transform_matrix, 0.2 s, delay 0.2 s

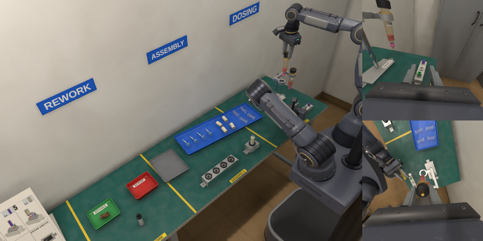R 500 -163 1184, 0 -1 -100, 96 -27 0, 33. L 357 -167 904, 19 -95 -26, -98 -20 0, 34. Base. Camera -254 1050 1985, 62 -40 -67, -61 -78 -10
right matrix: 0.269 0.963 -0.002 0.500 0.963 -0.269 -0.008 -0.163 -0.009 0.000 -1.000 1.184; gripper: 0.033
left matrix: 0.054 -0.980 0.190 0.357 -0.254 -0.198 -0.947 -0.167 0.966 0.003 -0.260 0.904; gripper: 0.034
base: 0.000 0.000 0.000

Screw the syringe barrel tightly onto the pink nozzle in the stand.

right matrix: 0.268 0.963 -0.001 0.504 0.963 -0.268 -0.008 -0.160 -0.008 0.001 -1.000 1.147; gripper: 0.023
left matrix: 0.054 -0.980 0.190 0.357 -0.255 -0.197 -0.947 -0.168 0.965 0.003 -0.260 0.904
